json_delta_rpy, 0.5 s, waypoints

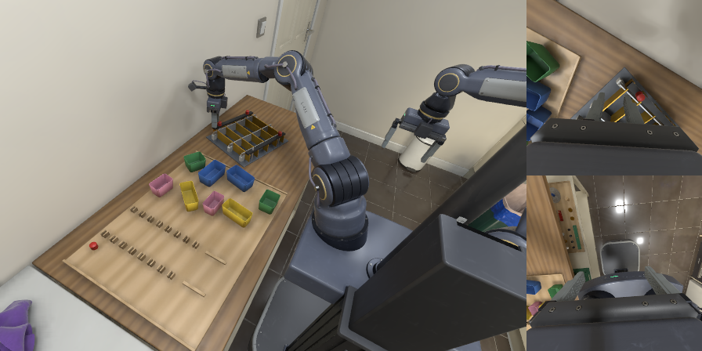R 300 52 285, 0 0 -100, 0 -100 0, 110. L 297 735 108, 0 0 -100, 92 39 0, 34. Base. Camera -449 251 695, 68 21 -70, 43 -89 15

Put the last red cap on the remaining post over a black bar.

{"right": {"position": {"x": 6.3, "y": 0.8, "z": -2.0}, "rotation": {"roll": 0.0, "pitch": 0.1, "yaw": 0.0}}, "left": {"position": {"x": 6.3, "y": 0.8, "z": -2.0}, "rotation": {"roll": 0.3, "pitch": -0.2, "yaw": 0.0}}, "base": {"forward": -14.9, "left": -0.7, "turn_left": 0.0}}
